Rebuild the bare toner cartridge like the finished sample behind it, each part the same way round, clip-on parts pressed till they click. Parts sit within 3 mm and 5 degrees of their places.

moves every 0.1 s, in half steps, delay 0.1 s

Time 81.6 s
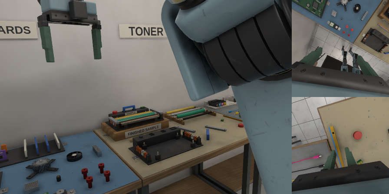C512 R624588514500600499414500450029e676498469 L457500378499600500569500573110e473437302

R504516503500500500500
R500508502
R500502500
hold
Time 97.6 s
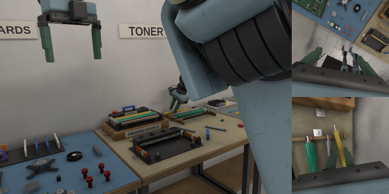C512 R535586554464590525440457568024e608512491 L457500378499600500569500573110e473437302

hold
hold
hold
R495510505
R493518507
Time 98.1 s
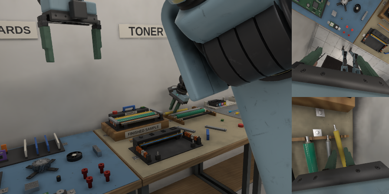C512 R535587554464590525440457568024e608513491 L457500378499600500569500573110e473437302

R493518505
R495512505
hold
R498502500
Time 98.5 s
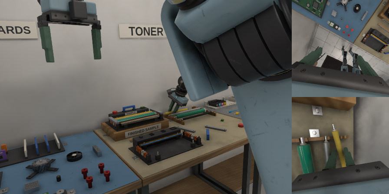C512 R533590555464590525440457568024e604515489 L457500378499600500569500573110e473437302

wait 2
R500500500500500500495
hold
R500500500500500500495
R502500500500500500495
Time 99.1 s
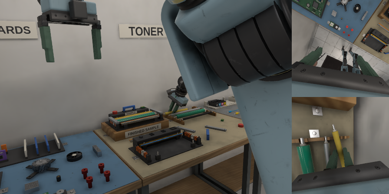C512 R533590555464590525440457568019e603515489 L457500378499600500569500573110e473437302

hold
R500500500500500500495
hold
R500500500500500500495
R500492500500500500504
R500480500
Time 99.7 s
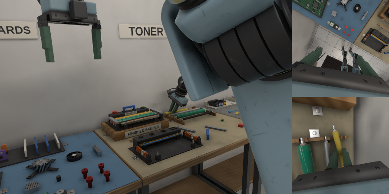C512 R533590555464590525440457568015e603515489 L457500378499600500569500573110e473437302

R497460493
R494442478502500500500
R488436457504502501500
R482444432506504501500
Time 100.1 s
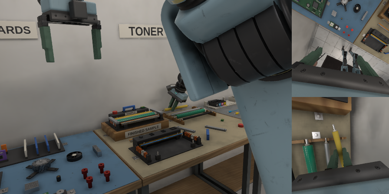C512 R532582554464590526440457567015e608510491 L457500378499600500569500573110e473437302

R478452414508506501500
R474460403509506504500e532466504
R471470395511506504500e516474503
R470478390511508504500
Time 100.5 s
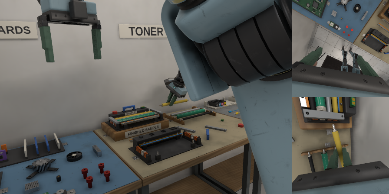C512 R528571536464587533444451567015e617502493 L457500378500600500569500573110e473437302

R468482390511510506500
R466486390513508507500
R468492390515508507500
R468496388515510507500
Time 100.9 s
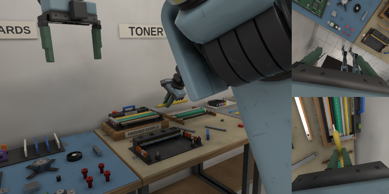C512 R521567512463582543450443565015e615501493 L457500378499600500569500573110e473438302

R468500390513510507500e430516491
R468504390513508507500e419520485
R468508390513508507500e413528477
R470514390513508507500e407534466
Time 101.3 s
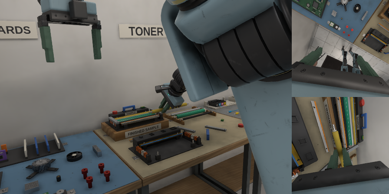C512 R513567487462575554457434561015e601505491 L457500378499600500569500573110e473438302

R470520390513506507500e404538457
R470528390511506506500e398530448
R473538397509506506500e390506438
R476542414507504503500e398486436
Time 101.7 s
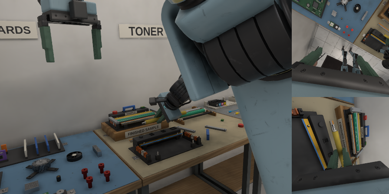C512 R507571463461567563464426557015e579513482 L457500378499600500569500573110e473437302

R482548435506502503500e418484440
R489548461e445496455
R495542481e474510475
R499528494
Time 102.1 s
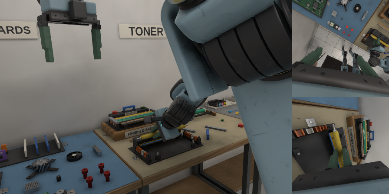C512 R502581448460563567467422554015e561511469 L457500377499600500569500573110e473437302

R500514498500500500500
R500508500
R500502500
hold
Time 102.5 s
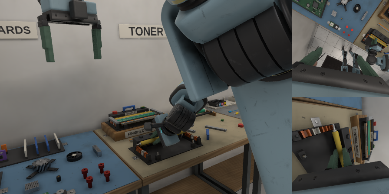C512 R502585448460563567467422554015e560513468 L457500378499600500569500573110e473437302

hold
hold
R500502500
R500504500
R500508500
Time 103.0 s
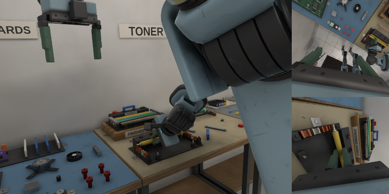C512 R502586448460563567467422554015e560513468 L457500378499600500569500573110e473438302

R500510500
R500510500
R500512500
R498512498
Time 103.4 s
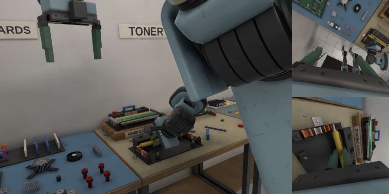C512 R502588448460563567467422554015e560514467 L457500378499600500569500573110e473438302

R498512498
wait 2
R500502500498500500510
R500502500498500500509
hold
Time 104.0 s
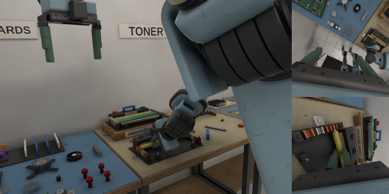C512 R502589448461563567467422554015e560516466 L457500378499600500569500573110e473438302

hold
hold
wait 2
R500500500
R500498498
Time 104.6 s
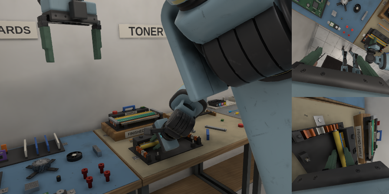C512 R502590448461563567467422554024e560516466 L457500378499600500569500573110e473438302

R506490491
R513476484502500500500
R523458496
R531446518498500498500
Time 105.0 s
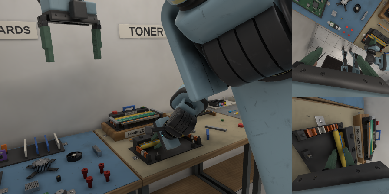C512 R503587446460563567467422554024e559515467 L457500378499600500569500573110e473438302

R542448559493500495500
R550456593491500494500
R551470609489500494500
R548480613487500491500e608446563
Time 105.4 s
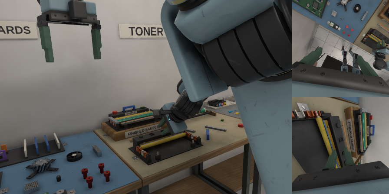C512 R512576457462567564465425557024e571505479 L457500378500600500569500573110e473438302

R547486615487500491500e610450551
R545490616485502491500e611460539
R545496616485502491500e607470528
R543498618485500491500e596474518
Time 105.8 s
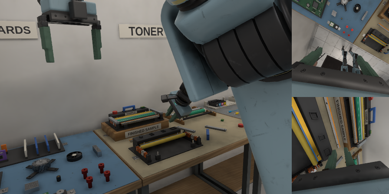C512 R523573482467575557461434564024e596494490 L457500378500600500569500573110e473438302

R543504616483500491500e584482510
R543504616483500491500e568486505
R541506616485500491500e555498502
R541514618485500491500e542516502
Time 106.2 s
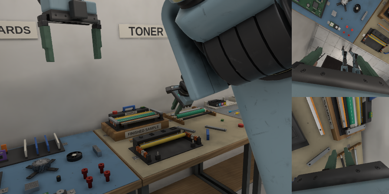C512 R533573508472584547457445572024e614490493 L457500378499600500569500573110e473437302

R539518617487500491500
R538524613489498492500
R530526601491498494500
R524532586493500497500
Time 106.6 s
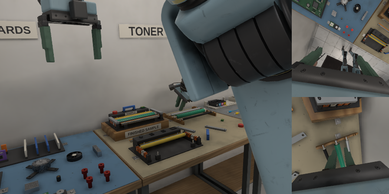C512 R542577534478590539454456577024e620493493 L457500378499600500569500573110e473437302

R517534562496500497500
R508534542
R502526523
R500518508
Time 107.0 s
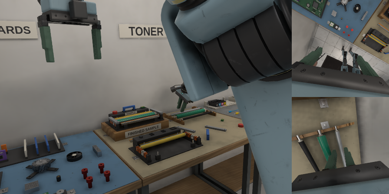C512 R546584548480591535453459578024e615499493 L457500378499600500569500573110e473437302

R500508502
hold
hold
hold
hold
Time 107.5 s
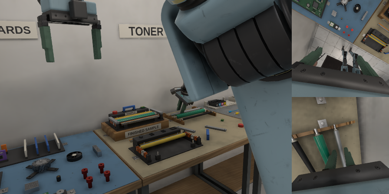C512 R546587550480591536453459578024e614501493 L457500378499600500569500573110e473437302

R497510506
R494520509498500500500
R497520507
R497510506
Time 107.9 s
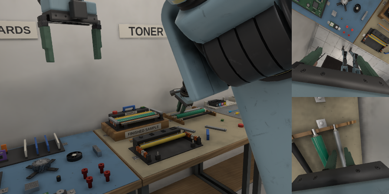C512 R545589551480592535453460579024e612502493 L457500378499600500569500573110e473437302

R498504502
hold
R500500500
hold
R500500500500500500495
hold
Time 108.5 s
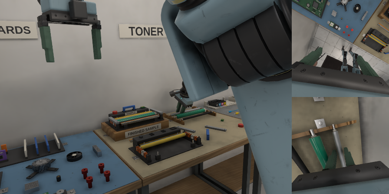C512 R545590551480592535453460579024e611503492 L457500378499600500569500573110e473437302

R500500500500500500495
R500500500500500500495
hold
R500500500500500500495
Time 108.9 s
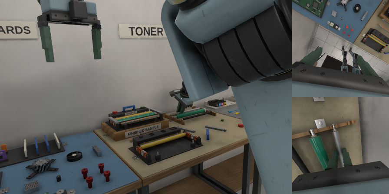C512 R545590551480592535453460579015e611503492 L457500378499600500569500573110e473437302

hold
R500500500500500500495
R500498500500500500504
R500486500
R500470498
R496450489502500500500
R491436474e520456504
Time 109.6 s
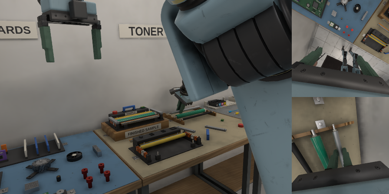C512 R545586551480591535453460579016e612502493 L457500378499600500569500573110e473437302

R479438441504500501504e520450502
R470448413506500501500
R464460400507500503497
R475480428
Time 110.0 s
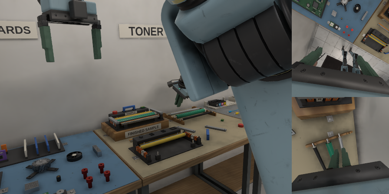C512 R539573536478590539454456577009e617492493 L457500378499600500569500573110e473437302

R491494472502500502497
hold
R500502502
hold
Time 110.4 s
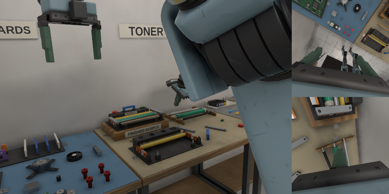C512 R537572530477589540454454576000e618490493 L457500378499600500569500573110e473437302

R500500500500500500528
hold
hold
hold
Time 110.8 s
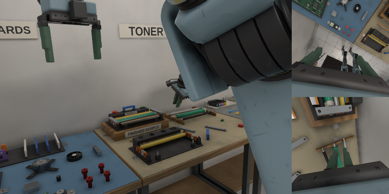C512 R537572530477589540454454576025e618490493 L457500378499600500569500573110e473437302

hold
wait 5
R506496509500500500496
R512494523
R520506543500500502500
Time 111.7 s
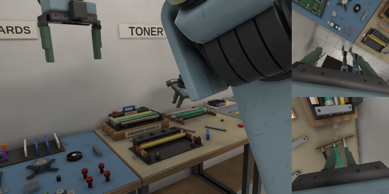C512 R537571530477589540454454576027e618490493 L457500378499600500569500573110e473437302

R528524556
R531542563500500502500
R525550562499500504500
R516550546
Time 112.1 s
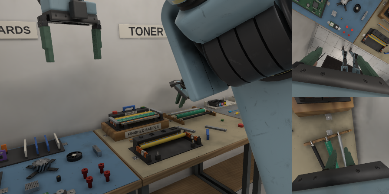C512 R543576542476589540455454576024e620494493 L457500378499600500569500573110e473437302

R505542527
R497528514
R497516506
R500508502
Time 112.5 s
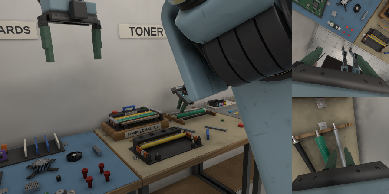C512 R545585549475588539455453576024e617500493 L457500378499600500569500573110e473437302

hold
hold
hold
hold
R497510504500500502500
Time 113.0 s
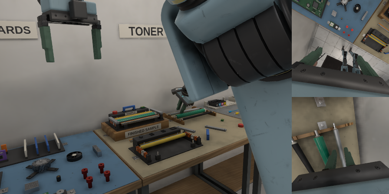C512 R545586549475588540455453576024e617500493 L457500378499600500569500573110e473437302

R495518507
R495518507
R497512506
R499506504
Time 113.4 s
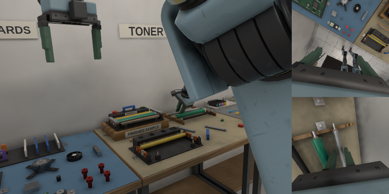C512 R544589550474588540456453576024e615502493 L457500378499600500569500573110e473437302

hold
hold
R500500500500500500495
hold
R500500500500500500495
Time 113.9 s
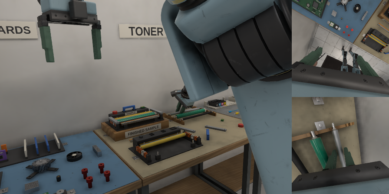C512 R544590551474588540456453576019e614503493 L457500378499600500569500573110e473437302

R500500500500500500495
hold
R500500500500500500495
hold
R500500500500500500495
R500500500500500500504
R500494500e498490502
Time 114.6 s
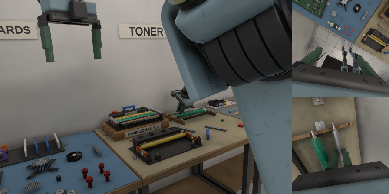C512 R544590551474588540456453576015e614503493 L457500378499600500569500573110e473437302

R500486500
R500478500
R500478500
R500482500
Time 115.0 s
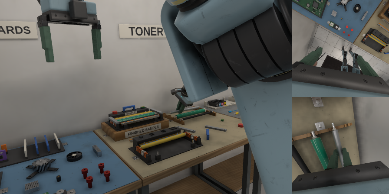C512 R544587551474588539456453576015e615501493 L457500378499600500569500573110e473438302

R500490500
R502496500
hold
hold
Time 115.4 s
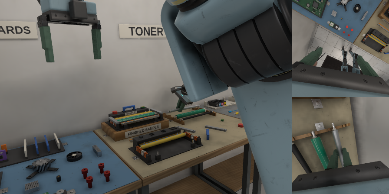C512 R544585551474588540456453576015e615499493 L457500378499600500569500573110e473438302

hold
R498486500
R497470493
R491456474
R481452448504500501500
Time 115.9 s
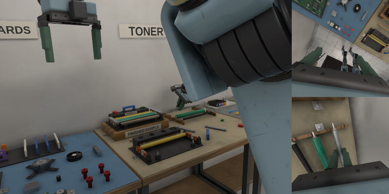C512 R544582550474588540456453576015e617498493 L457500378499600500569500573110e473438302

R473456419508500501500
R465464396507500503500
R460474387509500506500e496482499
R458482386511500506500e478490500
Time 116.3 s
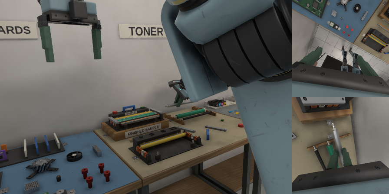C512 R538572533473586543457449574015e620492493 L457500378500600500569500573110e473438302

R457488384513500507500e465500500
R457494384513502507500e453506499
R459496384513502507500e438510496
R459500384513500507500e426514492
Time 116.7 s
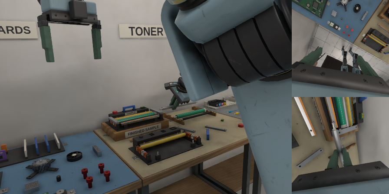C512 R528569508469580551460440569015e613491493 L457500378499600500569500573110e473437302

R457502384513500507500e411520485
R459508384513500507500e404524480
R459512384513500507500e396528470
R459514384511500506500
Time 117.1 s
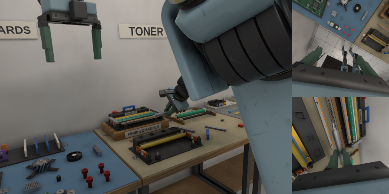C512 R519570482465573559463431562015e595496490 L457500378499600500569500573110e473437302

R459520384511500506500
R462528389509500506500
R466534402507500503500e411544432
R473540419506500501500e419522432
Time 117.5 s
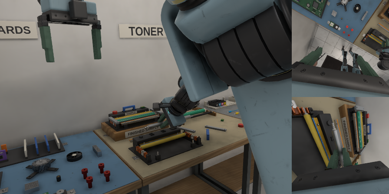C512 R510574457461566565467425556015e571505479 L457500378499600500569500573110e473437302

R482542446504500501500e443516446
R489540470e471522468
R496530489
R498520498
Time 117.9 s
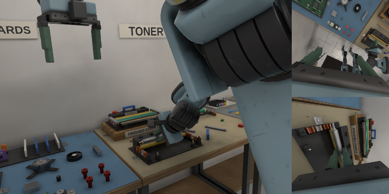C512 R505583444461563567468422554015e559511467 L457500377499600500569500573110e473438302

hold
hold
R502500500
hold
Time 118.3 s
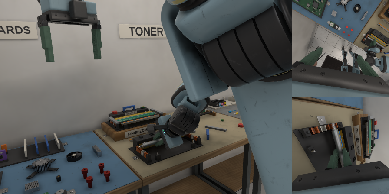C512 R505586444461563567467422554015e558513466 L457500378499600500569500573110e473438302

hold
hold
R500502500
R500504500
R500506500
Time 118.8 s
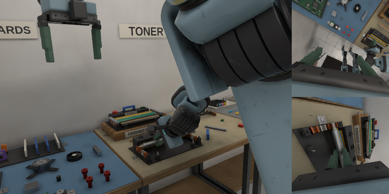C512 R505586444461563567467422554015e558513466 L457500378499600500569500573110e473438302

R500510500
R500512500
R498512500
R498512500
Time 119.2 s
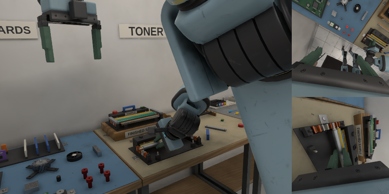C512 R505588444461563567467422554015e558514466 L457500378499600500569500573110e473438302

R500512498500500502500
hold
R500504500
hold
hold
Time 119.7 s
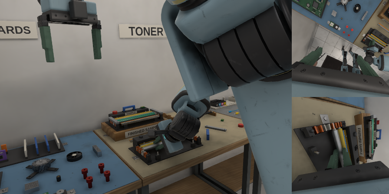C512 R505590444460562567468422554015e558515465 L457500378499600500569500573110e473438302

R500504500498500500510
R500504500498500500509
hold
hold
R503498494500500500500
